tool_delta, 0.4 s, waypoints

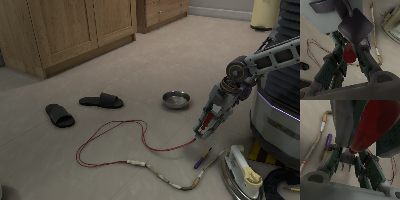R 189 650 896, -69 59 -42, -69 -37 62, 33. L 212 568 873, -32 93 20, 70 37 -62, 26. Camera 756, -1 49 87, 100 2 0

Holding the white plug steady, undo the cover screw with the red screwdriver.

R500500500500500500467 L499501500500500500474
